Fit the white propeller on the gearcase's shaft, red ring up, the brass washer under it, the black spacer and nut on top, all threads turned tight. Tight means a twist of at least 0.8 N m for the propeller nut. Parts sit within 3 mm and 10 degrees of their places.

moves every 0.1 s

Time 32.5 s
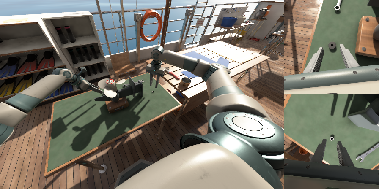C548 R525633395500600499414500551036e599575355 L416634385536585539573500432055e371578276

R501507500
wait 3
R500499499
hold
R499499499
hold
hold
L504508503
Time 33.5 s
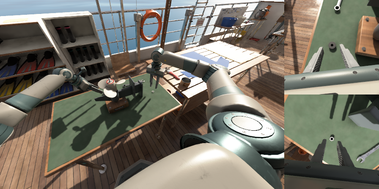C548 R525634395499600500414500550036e600576355 L416634385536585539573500432055e371578276

L509517507
L512523509
L511522509500499500500
L509519507
L506515505
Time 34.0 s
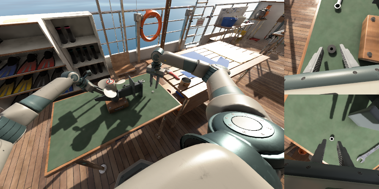C548 R525634395499600500414500550036e600576355 L421643389536585539574500433055e377583279

L505511504
L503507503
L502504502
hold
hold
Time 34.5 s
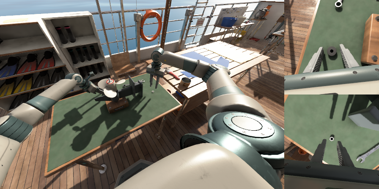C548 R525634395499600500414500550036e600576355 L422647391536585539574500433055e380585281

L500499498
hold
L500499498500500500467
hold
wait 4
L500497499
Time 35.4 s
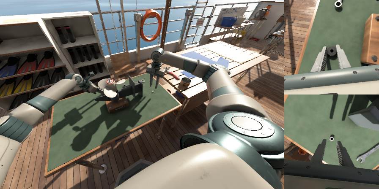C548 R525634395499600500414500550036e600576355 L422647391536585539574500433030e380585281

L498488498
L496477497501502501500
L491467493505511506500e489481498
L488463491510521512500e485478495
L487467490514530517500e485480493
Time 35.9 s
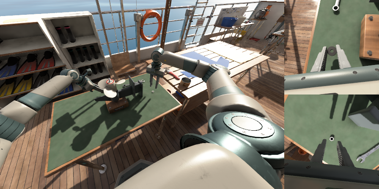C548 R525634395499600500414500550036e600576355 L420638389535585540565508425030e376579279

L489472491515536519500e489484494
L491477492515538521500e492486496
L493477494516539521500e493486497
L494478496516539522500
L497476497515539522500
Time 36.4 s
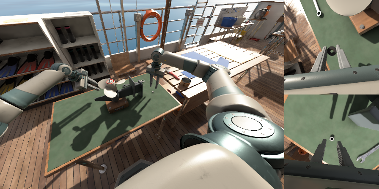C548 R525634395499600500414500550036e600576355 L416627387531585542507542409030e370572277

L500477498514538522500
L502476499514539522500
L502477500514539522500
L504477500514539522500e501484504
L505477500514539523500e501482504
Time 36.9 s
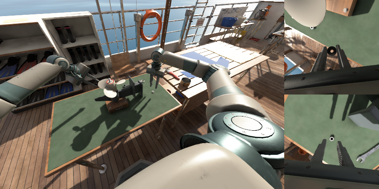C548 R525634395499600500414500550036e600576355 L416617387527586543442550436030e370566277

L506477501513539523500e503483505
L506477501513539523500e504482507
L507478501512539524500
L508477501512539524500
L508478500511539524500
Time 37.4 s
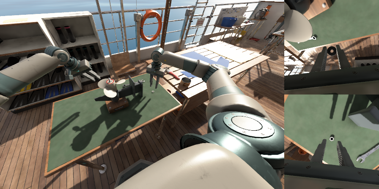C548 R525634395499600500414500550036e600576355 L420607388523586545404528493030e371557279

L509478500511539524500
L509479500511539524500
L510479499511539524500
L510480498510539524500e506482506
L510479497509539525500
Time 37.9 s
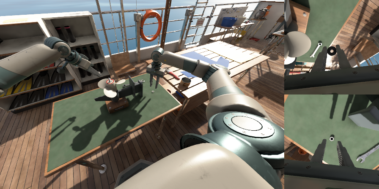C548 R525634395499600500414500550036e600576355 L424598388518586547415489552030e372550281

L511480495509539525500
L512481493509539525500
L512482492508539525500
L512482491508539525500
L513484489507539525500e504482501
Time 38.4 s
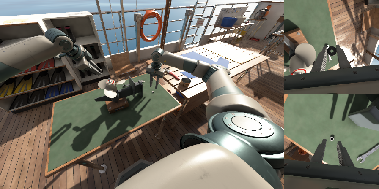C548 R525635395499600500414500550036e600576355 L429590386514586549470456585030e374543282

L513486487507539526500
L513487486506539526500
L513487485506539526500
L513489484505539526500
L514489484505539526500
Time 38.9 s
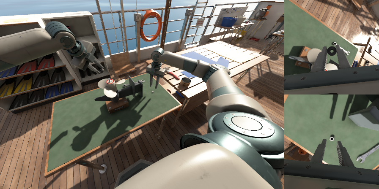C548 R525634395499600500414500550036e600576355 L435584381509586551542451576030e374534281

L514490484504539526500e504483499
L514491484504539526500e504483499
L514491484504539526500e505482499
L515490483504539526500
L517490482503537526500
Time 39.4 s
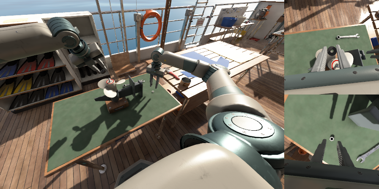C548 R525634395499600500414500550036e600576355 L441580374505585552592475531030e376526280

L521490478502532523500
L526491474501526519500
L524496476501516511500
L518501481500508505500
L509503489
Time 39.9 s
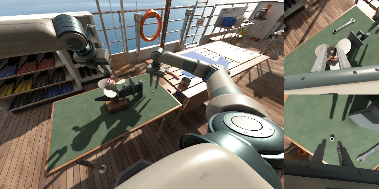C548 R525634395499600500414499550036e599576355 L451578365502585553600500496030e379519281

hold
hold
hold
hold
L501503499
L501507499
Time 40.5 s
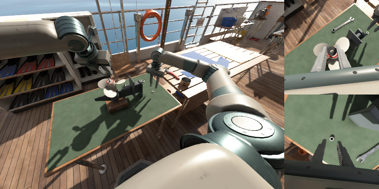C548 R525634395499600500414500550036e599576355 L452579364502585553600500496030e380520281

L501510499
L500510499
L500510498
L500510498
L500511498
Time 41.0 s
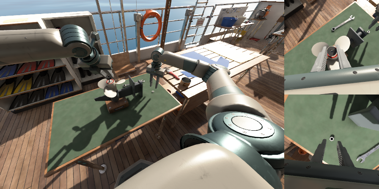C548 R525634395499600500414500550036e599576355 L452584364502585553600500496030e379523282

L500513499
L500512499
L500510499e501503502
L500506499e501502502
hold
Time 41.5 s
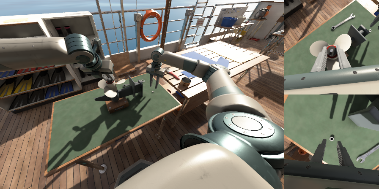C548 R525634395499600500414500550036e600576355 L453589364502585553600500496030e379525283

hold
hold
L500499499501500500524
hold
hold
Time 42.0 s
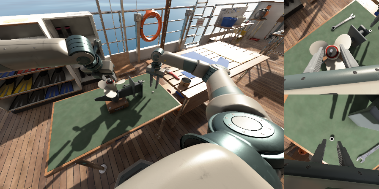C548 R525634395499600500414500550036e599576355 L453590364502585553600500496054e379525283

hold
L499498497
L497490492
L493483485
L480481476
L465485470500499500500
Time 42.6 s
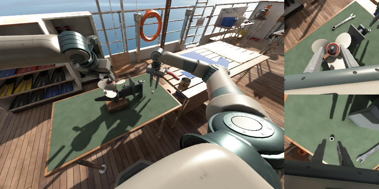C548 R524634395499600500414499550036e599576355 L450585360502585553600500496054e376523279

L450496469499496500500
R499500499 L442506470499493500500
R500510499 L438509470499491500500
R500521500 L438507469500490500500e464508452
R501527500500501499500 L437505468500490500500e467507450
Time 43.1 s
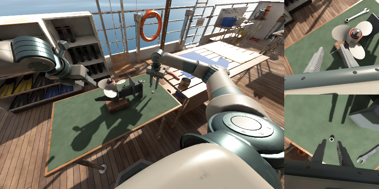C548 R525637395499600500414500550036e600577355 L425586347497585553600500506054e359525260

R500526500 L438504467500490500500e470508449
R500522499 L440505469500491500500e473510450
R500518499 L445506471500492500500
R500513499 L455505477
R500510499 L467504482
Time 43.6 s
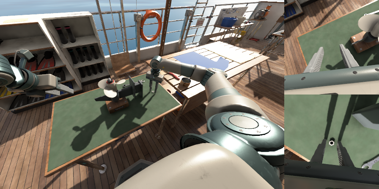C548 R525647396500600500414500551036e599581354 L400589335491584553598499518054e347529238

R500506499 L481502490
L491501495
hold
L500499499
hold
hold
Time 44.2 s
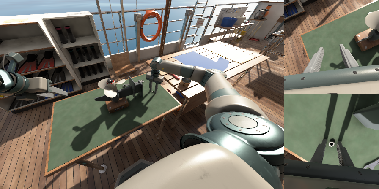C548 R525649396500600500414500551036e599582354 L395589332490585552598500519054e345531233

hold
R500499499500500500470
hold
hold
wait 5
R500493499
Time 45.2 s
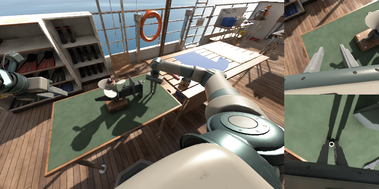C548 R525649396500600500414500551016e599582354 L395589332490585552598500519054e345531233

R499482499
R497468498501498500500
R493454495500495500500
R489445493500489500500
R485441491500483500500
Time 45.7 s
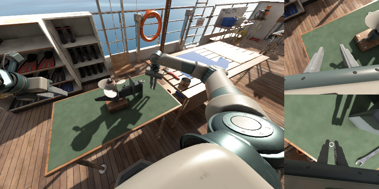C548 R523635395500600500411500546016e598576356 L395589332490585552598500519054e345531233

R481442489500479500500
R477444488499477500500e480470515
R472446486499477500500e478460516
R469449484500477500500e475454516
R465453482500477500500e473454514 Le500502501
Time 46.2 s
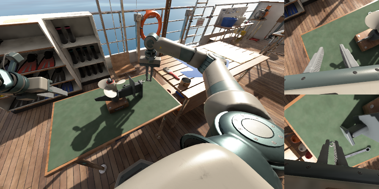C548 R512610390500600500401500513016e590562362 L395589332490585552598500519054e345530233

R462457480500477500500e468459513 Le500501501
R458460479500477500500e463463512
R455464478500477500500e459467511
R453468477499477500500e457466509
R451471476499477501500e457465506
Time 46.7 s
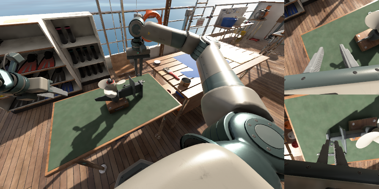C548 R493594381501600500403501477016e575545367 L395590332490585552598500519054e345531233

R450473475500477501500
R450475475500478501500
R449477475500478500500e448476501
R448479475500478500500e448474498
R448480475500481500500e448477496
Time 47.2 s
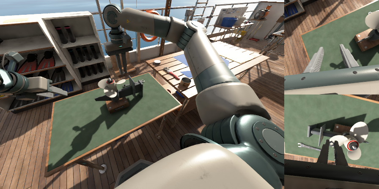C548 R470583370501600499416500445016e553532368 L395589332490585552598500519054e346530233

R451483476500486501500e450485495
R459490480500492501500
R471498485
R483502491
hold
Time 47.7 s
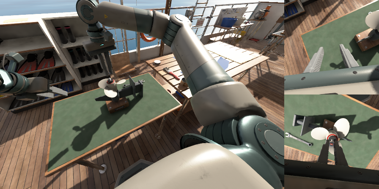C548 R453579362500600500424500435016e537528366 L395590332490585552598500519054e346530233

hold
R501500499
hold
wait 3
R502499500
hold
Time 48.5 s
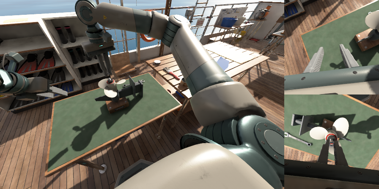C548 R453580362500600500424500435016e536528366 L395589332490585552598500519054e346530233

hold
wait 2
R501502499
R502504499
R502506499
R502506499
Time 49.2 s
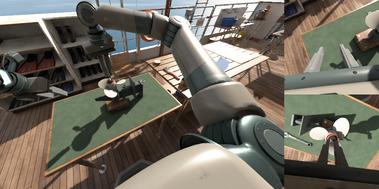C548 R453581362500600500424500435016e537529367 L395589332490585552598500519054e346530233

R502506499
R501506499
R501506499
R501506499
R502506499
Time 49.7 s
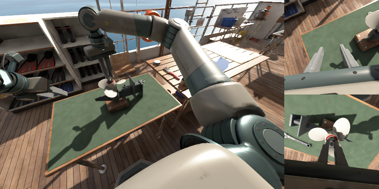C548 R453584362500600500424500435016e537531367 L395589332490585552598500519054e346530233

R502506500
R501506500
R501507500
R502507499
hold
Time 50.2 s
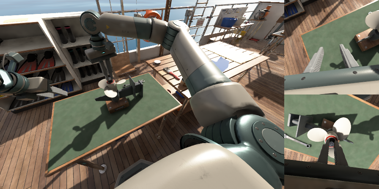C548 R453587362500600500424500435016e537533367 L395590332490585552598500519054e346530233

R501499499
R502499499
hold
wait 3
R502499499500522500500
R502499499500544500500
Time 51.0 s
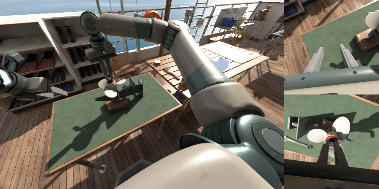C548 R453587362500600500416500446016e537532367 L395589332490585552598500519054e346530233

R502499500500560499500
R502499500500564499500
R502499500500565499500e499491498
R502499500500565499500
R502499500500566499500
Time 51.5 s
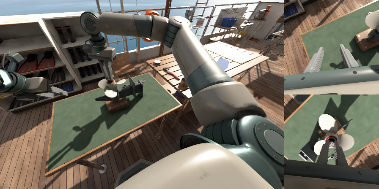C548 R453587362500600500408500540016e538529367 L395589332490585552598500519054e346530233

R502499500500566499500
R502499501500565499500e498489497
R502499501500565499500
R502499501499565499500
R502499501499566499500
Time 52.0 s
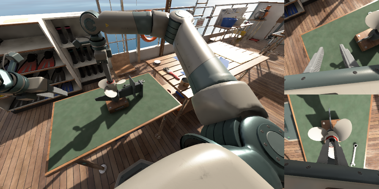C548 R453587362500600500484500599016e538525366 L395589332490585552598500519054e346530233

R502499501499565499500
R503499501500565499500e499487496
R503499501500565499500
R503499501500566499500
R503499501500566499500
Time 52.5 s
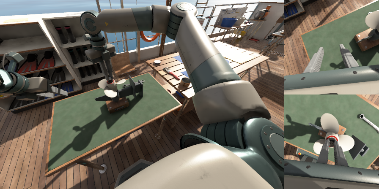C548 R453587363499600499575501566016e539519364 L395589332490585552598500519054e346530233

R503499501500565499500
R503499500500565499500
R503499500500565499500e498485494
R503499500500565499500
R503499500500565499500
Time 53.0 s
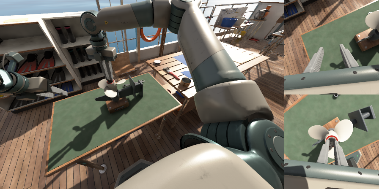C548 R453587363499600500596501472016e539513362 L395589332490585552598500519054e346530233

R503499500500565499500
R503499499499566499500
R503499499499566499500
R503499499499562499500e494483492
R503499499500543499500
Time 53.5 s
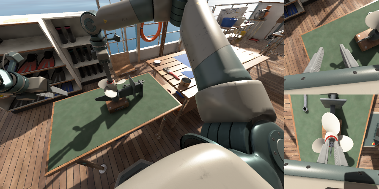C548 R453587362499600500531500405016e538506359 L395589332490585552598500519054e346531233

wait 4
R502499499500500500500
hold
hold
hold
R502499499500498500510
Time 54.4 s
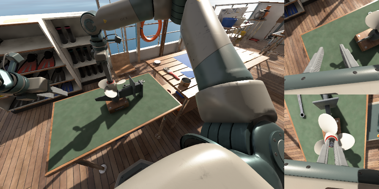C548 R453588362499600500520500402016e538504358 L395590332490585552598500519054e346531233

R503499499500494499500
R502499499500476499500
R501499500500456500500
R501499500500442500500
R501499500500437500500
